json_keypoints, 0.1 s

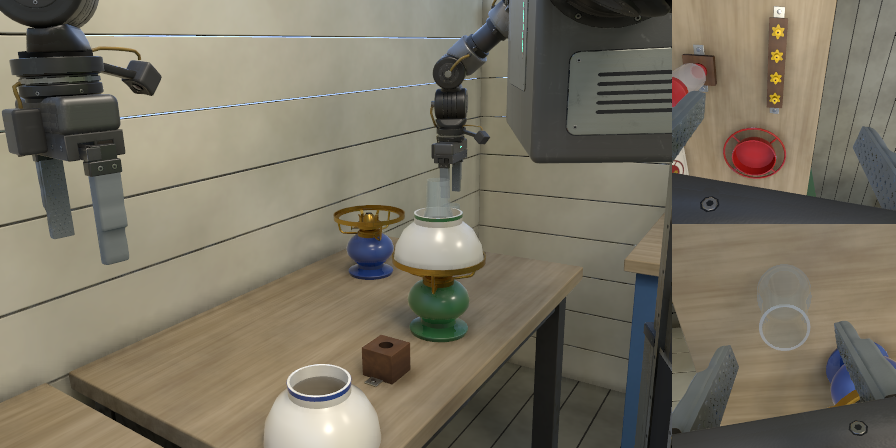R 223 -717 967, 0 0 -100, 31 95 0, 72. L 519 298 1143, 0 0 -100, -82 57 0, 110. Base. Camera 193 747 1279, 21 -94 -26, -98 -20 -5
{"right": {"points": [223.4, -716.9, 1087.3, 209.4, -760.5, 967.2, 237.6, -672.6, 967.5]}, "left": {"points": [519.2, 297.8, 1263.0, 466.0, 335.3, 1143.1, 572.6, 260.8, 1143.0]}, "base": [0.0, 0.0, 0.000]}

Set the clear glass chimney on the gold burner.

{"right": {"points": [222.6, -715.6, 1073.6, 208.4, -759.3, 953.5, 236.6, -671.4, 953.7]}, "left": {"points": [519.6, 297.4, 1262.9, 466.4, 334.9, 1142.9, 573.0, 260.4, 1142.8]}, "base": [-0.1, 0.0, 0.000]}
